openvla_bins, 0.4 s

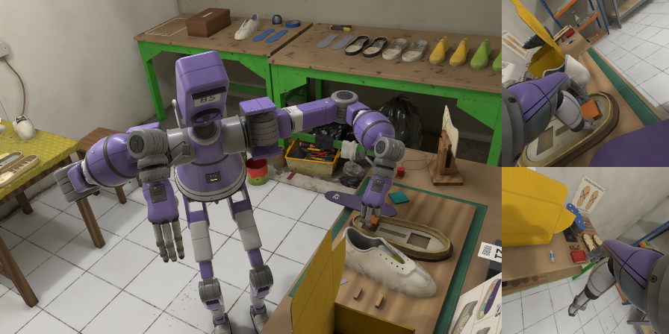R -171 160 1032, 11 82 56, 21 54 -82, 96, tips 15 -12 123, 21 106 124, 4 106 125, -13 107 122. L 374 158 1419, 11 81 57, 52 -54 66, 35, tips 15 -21 124, 23 -72 125, 6 -72 125, -10 -42 58. Base. Camera 1032, -11 -82 -57

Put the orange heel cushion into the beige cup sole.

128 128 128 128 128 128 255 128 128 128 128 128 128 128 128 128 128 128 128 127 136 129 128 128 128 55 128 128 128 128 128 128 128 128 128 128 128 128 128 128 128
